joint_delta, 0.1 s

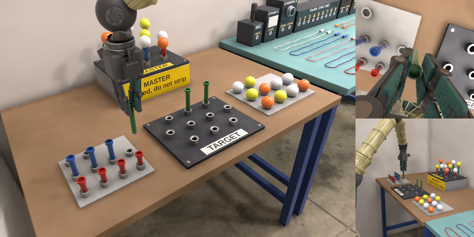R joints 137 -1 35 91 -28 -54 62, 752 83 146, 1 1 -100, -30 -96 -1, 17. Torso joints 508. Camera 257 475 514, 54 -63 -56, -78 -63 -4

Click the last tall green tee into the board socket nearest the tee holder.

R529532481564493522492483
